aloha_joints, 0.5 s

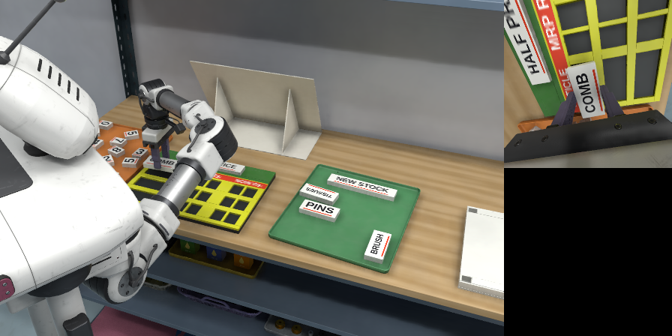R joints -14 111 -101 78 -67 84 145, 603 474 946, 0 1 -100, -83 -55 -1, 45. Torso joints 592. Base. Camera -7 -773 1801, 51 67 -55, 79 -61 -1
[-0.238, 1.933, -1.764, 1.363, -1.177, 1.460, 2.533, 0.41, 0.592, 0.000, 0.000, 0.000]

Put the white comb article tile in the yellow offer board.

[-0.257, 1.920, -1.781, 1.350, -1.182, 1.446, 2.579, 0.32, 0.592, 0.000, 0.000, 0.000]
